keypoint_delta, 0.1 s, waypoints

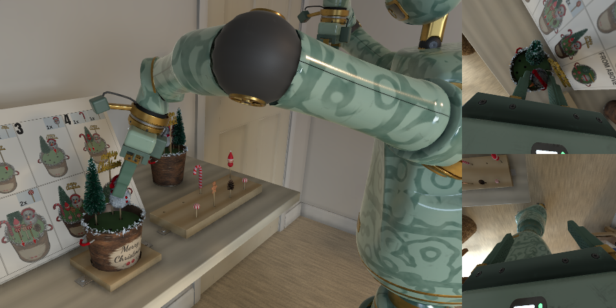R 255 117 989, 0 100 0, 45 0 90, 110. L -187 295 623, -37 92 -7, -16 1 99, 35. Camera 1289, 2 34 94, 100 -5 0

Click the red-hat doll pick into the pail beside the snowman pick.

R500500500501501500500500501 L514485504500500500500500500
